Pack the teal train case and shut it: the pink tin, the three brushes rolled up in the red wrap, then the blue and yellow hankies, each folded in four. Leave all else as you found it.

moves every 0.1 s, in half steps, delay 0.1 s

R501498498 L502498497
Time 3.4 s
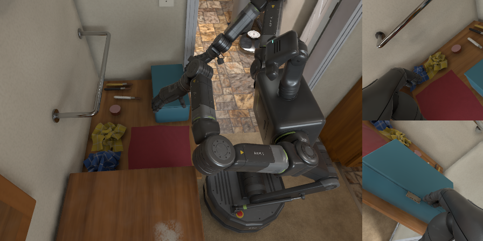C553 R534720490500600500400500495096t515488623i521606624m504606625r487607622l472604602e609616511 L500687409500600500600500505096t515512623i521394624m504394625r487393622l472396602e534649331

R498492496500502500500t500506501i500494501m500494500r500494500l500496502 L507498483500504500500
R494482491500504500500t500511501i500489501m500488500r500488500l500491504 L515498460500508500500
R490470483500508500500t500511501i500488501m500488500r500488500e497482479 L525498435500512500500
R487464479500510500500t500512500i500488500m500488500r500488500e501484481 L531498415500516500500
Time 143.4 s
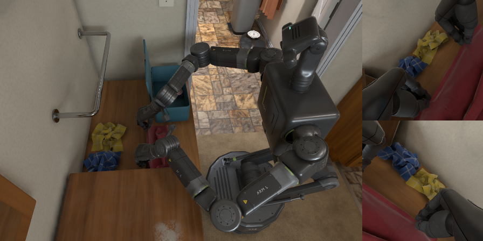C553 R472737416500600500402500483000t514540625i520551626m504549625r488548622l472548609e536684489 L477736374500600500595500468000t515458625i523449626m504450625r487453621l472451610e549693303

R528492502 L529492500
R529498500500498500500 L530496501500498500500
R528500502500496500500 L530498501
R529498503 L530500501e508498488
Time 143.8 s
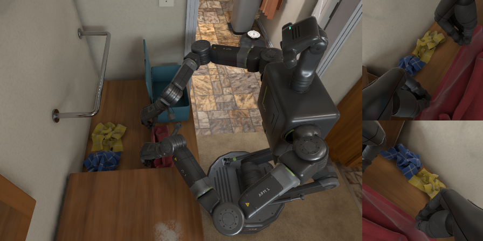C553 R477735416499600500402499481000t514540625i520551626m504549625r488548622l472548609e537683492 L482735374499600500595500469000t515458625i523449626m504450625r487453621l472451610e550694301

R530498501 L532500503
R530498501500498500500 L532498503
R530500501501496498500 L533500501501498498500
R530500501 L532500500
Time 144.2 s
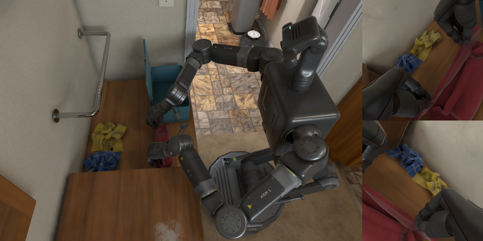C553 R483735416499600500402499479000t514540625i520551626m504549625r488548622l472548609e538683495 L488735374499600500595501469000t515458625i523449626m504451625r487453621l472451610e552694298

R532504503500498500500 L533502501500498500500
R532506503 L532506503
R533512501500498500500 L532512503
R533516501 L533516501498498499500
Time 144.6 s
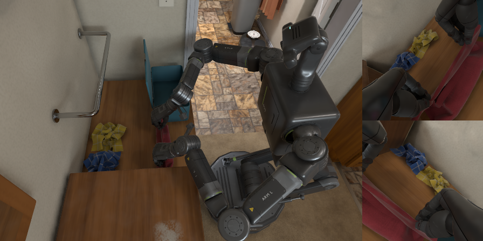C553 R489736416499600500403499478000t514540625i520551626m504549625r488548622l472548609e540684497 L495736375499600500596501470000t515458625i523449626m504450625r487453621l472451610e554695296

R530520501 L533520501
R530520501500498500500 L530522501500498500500
R530522501e507508507 L528524502
R528524502500498500500e507508507 L526524501500498500500
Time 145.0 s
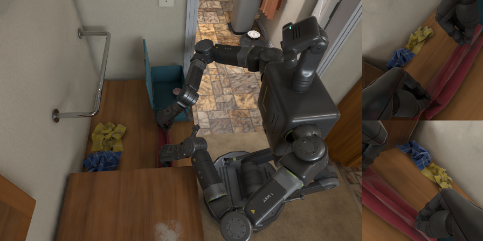C553 R495740417500600500403500476000t514540625i520551626m504549625r488548622l472548609e542687499 L501740375500600500596500472000t515458625i523449626m504450625r487453621l472451610e557698295

R523524501e507510504 L524524500
R519520501500498500500 L519520501500498500500
R512512501 L512512501
hold
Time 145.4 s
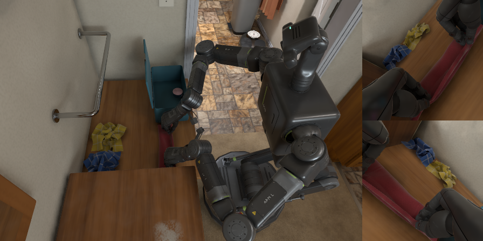C553 R500745417500600500403499475000t514540625i520551626m504549625r488547622l472548609e543689500 L506746375500600500596500473000t515458625i523449626m504450625r487453621l472451610e559701295

hold
hold
hold
R507500500498500506500 L507500500501498506500
R514502500497498512500 L514502500504498512500
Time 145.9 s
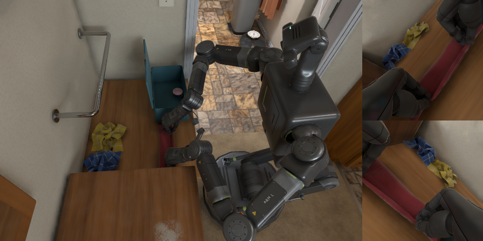C553 R501746417499600500403499475000t514540625i520551626m504549625r488548622l472548609e544689500 L506746375500600500596500473000t515458625i523449626m504450625r487453621l472451610e560702295

R522506503496498517500 L520506499505500518500e523510484
R522504503496500519500 L522504500505500521500
R523506501495500521500 L522506500505500521500
R523508501495500521500 L522508500507500522500
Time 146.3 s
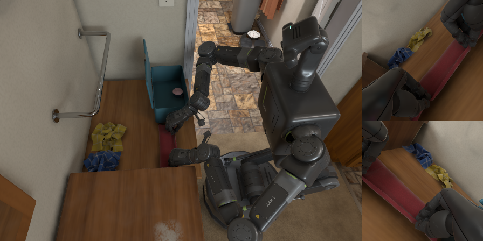C553 R504747417487599497404487474000t514540625i520551626m504549625r488547622l472548609e547692503 L509747375487599503596514474000t515458625i523449626m504450625r487453621l472451610e564704292

R521510502493500522500 L520508499507498522500
R521510502493498522500 L519508501507498522500
R521510502494498523500 L517510500506498523500
R518510502494498523500 L517512500506498523500
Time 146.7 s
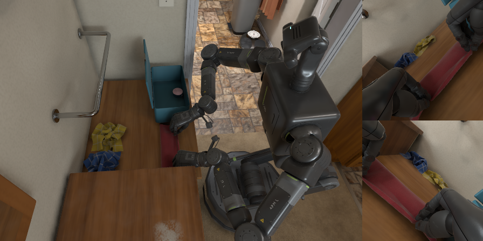C553 R508749417472596492408471474000t514540625i520551626m504549625r488547622l472548609e552698505 L513749375472596508593529476000t515458625i523449626m504450625r487453621l472451610e571709290

R514508500494498520500e519518508 L514510500505498521500
R512506501494498515500 L512506501504498515500
L507502500502500508500
R504500501499500504500
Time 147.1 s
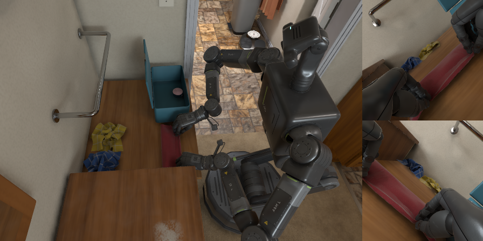C553 R510751417460591488413458475000t514540625i520551626m504549625r488547622l472548609e556702507 L515751375459591510588542479000t515458625i523449626m504450625r487453621l472451610e578713289

hold
hold
hold
R503498499502500494500t504526489i499486494m500496497r500502500l500503500 L503498499499498497500t503477490i497513495m501506497r500498501l500498500
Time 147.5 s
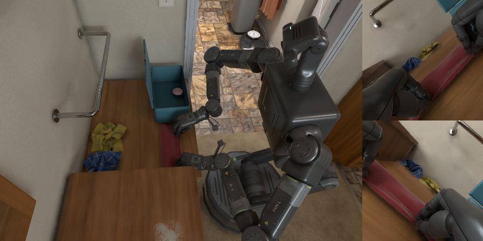C553 R510751417459590488413457475000t514540625i520551626m504549625r488547622l472548609e557703507 L515751375459591510588542478000t515458625i523449626m504450625r487453621l472451610e578714288

R504498501502500489500t502509496i501500499m500507500r500507500l498510501 L506498499498498492500t501494496i498498500m500494499r499489501l498489501
R504498501503500488500t501488499i502515500m500516500r500518501l499522501 L507498500496500488500t500514500i499485500m500486500r499479501l499476501
R504498501503500488500t502481499i503519499m500521501r500520500l500522500 L506496502496500488500t500521500i499484499m500482500r500478500l500480500e482488502
R506496499503500488500t501478500i501519499m500516500r500514500 L506496502496500488500t501524501i499479498m500486500
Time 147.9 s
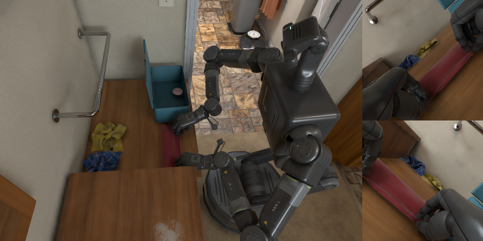C553 R511751418465593490410464474006t515537624i521558626m504559625r488559622l470563610e556701507 L516751375465593508591536478005t515462624i522443627m504442625r486439622l470435611e577713289

R507496500503500488500t500488500i500510500m500509500r500508499l501507499 L506498499497500486500t500513500i499487499m500489500r501492499l502494498
R507500500503500488500t500492500r500506499l501503500 L506500499497500486500i500494500l501496499
R506500502503500488500 L506500499496498488500t500504500
R504500501505500486500t500495501 L507500500498498489500t500504500i500501500
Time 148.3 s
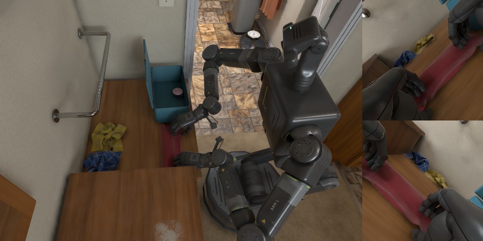C553 R512751418474596492408472473035t515523624i521573626m504572625r488572621l472575609e554700507 L517751375473596507594527477035t515477624i521427625m504428625r488427621l472426609e574711289

R504498501505500486500t500495501 L507498500498500489500
R506498499503500488500 L506498499496500488500t500503501
R507498500503500488500 L504498501496500488500
R506498499503500488500 L504498501497500486500t500499500
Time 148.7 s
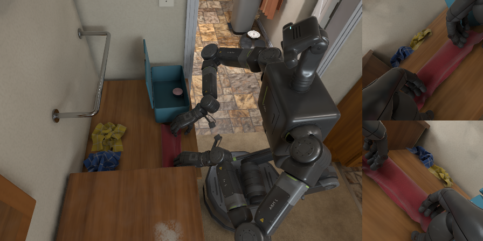C553 R513751418483598495405482473038t515519624i521573626m504572625r488573621l472575610e552698506 L518751375482598504596519478038t515481624i521428625m504427625r488427621l472425609e571710290

R504498501503500488500t500501500e486486495 L507498500499500487500t500498500
R506498502503500488500t500503500 L506496499498498489500
R506496502504500491500 L504496501497498491500
R504496501502500494500 L504496501497500493500
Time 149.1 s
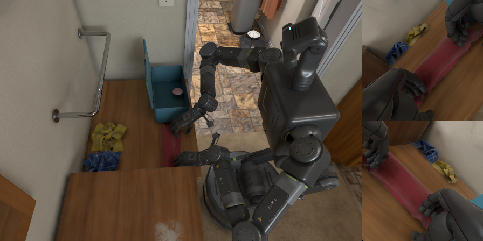C553 R515752418492600497404492472038t515520624i521573626m504572625r488573621l472575610e550695505 L519751375490600503597510478037t515479624i521428625m504427625r488427621l472425609e569709291

hold
R501498498
L500498500
hold
hold
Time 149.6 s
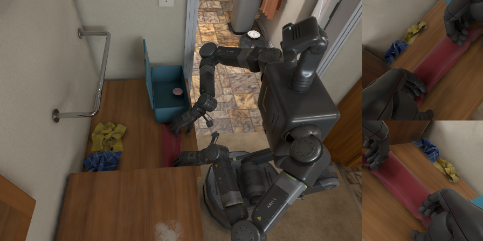C553 R515751418494600498404493472037t515521624i521573626m504572625r488573621l472575610e549695505 L520751375493600502597507478036t515479624i521428625m504427625r488427621l472425609e568709292

hold
R502498501 L502500501
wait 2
R500500500 L500498500
hold
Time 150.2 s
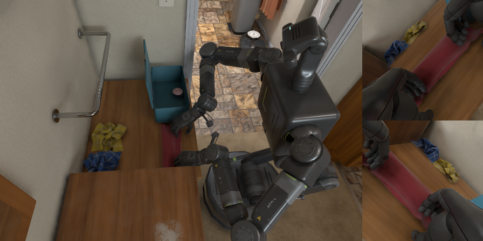C553 R515751418494600498404493472037t515521624i521573626m504572625r488573621l472575610e549695505 L520752375493600502597508478036t515479624i521428625m504427625r488427621l472425609e568709292

hold
R509496501 L507496500
R516496501501502498500 L514496500499500497500
R521496502502502497500 L520498499
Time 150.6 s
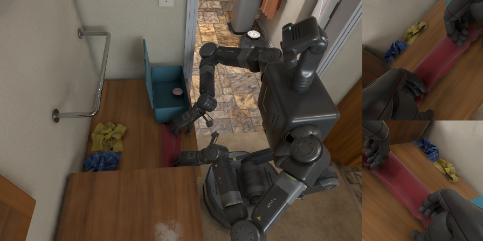C553 R515752418494600498404493472037t515521624i521573626m504572625r488573621l472575610e550695505 L520751375493600502597508478036t515479624i521428625m504427625r488427621l472425609e568709292

R521496502502502497500 L518498498498500496500e499494497
R521496502501502498500 L518496498499500494500e498492496
R519494501501502498500 L518492498
R516486498502504497500 L518482498499502497500
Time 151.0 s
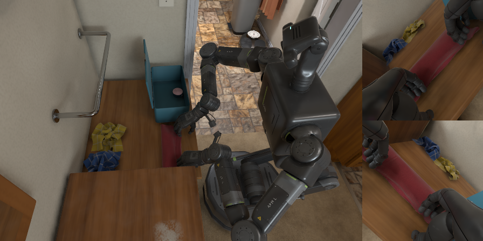C553 R519751419496600499404495474037t515521624i521573626m504572625r488573621l472575610e550695505 L524751375496600501597504478036t515479624i521428625m504427625r488427621l472425609e568708291

R512470493501506496500 L516470498498506496500
R511454488501506496500 L514454500498510496500
R509444487501508496500 L516446498498512496500
R509444487e475478480 L513444499499512497500
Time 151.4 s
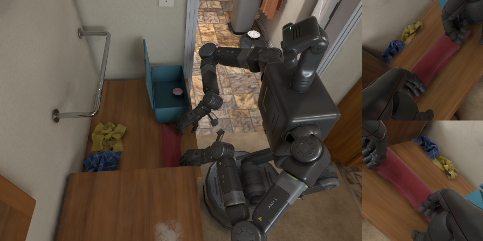C553 R522746418498600500403498477037t515521624i521572626m504572625r488573621l472575610e548695503 L527746375498600500597502474036t515479624i521428625m504427625r488427621l472425609e567706290

R507456490501506498500e478480483 L510456500499510497500
R506474495 L506474499
hold
L502498501
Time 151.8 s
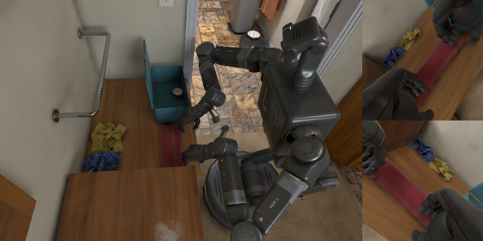C553 R523737415500600500402500481037t515521624i521573626m504572625r488573621l472575610e544691500 L529737374500600500595500467036t515479624i521428625m504427625r488427621l472425609e565701289

hold
R500498500
R494498501499498504500t500495500i500505500m500506500r500505500l500506500 L494498501502500504500t500506500i500494500m500494500r500494500l500494500
R484500502497496512500t500491500i500509500m500510500r500509500l500508500 L481500506504498512500t500509500i500490500m500491500r500491500l501493500
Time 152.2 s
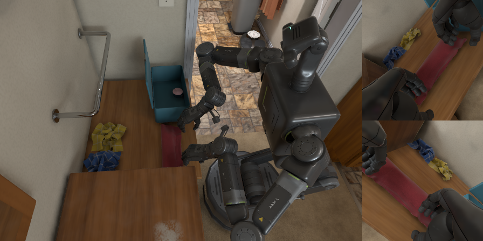C553 R523737415500600500402500481037t515521624i521573626m504572625r488573621l472575610e544691499 L529737375500600500595500468036t515479624i521428625m504427625r488427621l472425609e565701289

R474504502495496518500l500508499 L469504510506496519500
R466506504493494524500 L461506515508496524500l500495500e504514505
R461506505493492529500m500501500 L453506516508496527500i500499500
R457506502491492530500l500501500 L450506517509496530500
